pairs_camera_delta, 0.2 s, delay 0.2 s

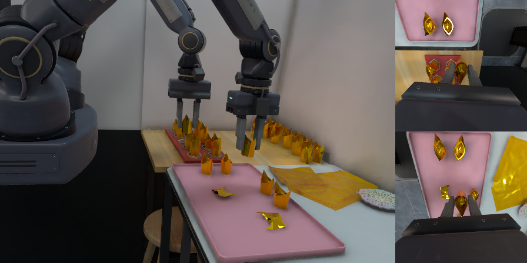R 117 29 795, -8 97 24, 94 -1 35, 32. L -29 -23 963, -7 97 23, -98 -3 -18, 32. Base. Camera 322, 8 -97 -24

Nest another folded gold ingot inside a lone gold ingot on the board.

R: position x=-23 y=-25 z=+94 rotation rx=-0.2 ry=+1.4 rz=+0.4 grip=-1 | L: position x=-14 y=-25 z=+100 rotation rx=+0.5 ry=-1.3 rz=-0.2 grip=-1 | base forward=+0 left=+0 turn_left=+0.0
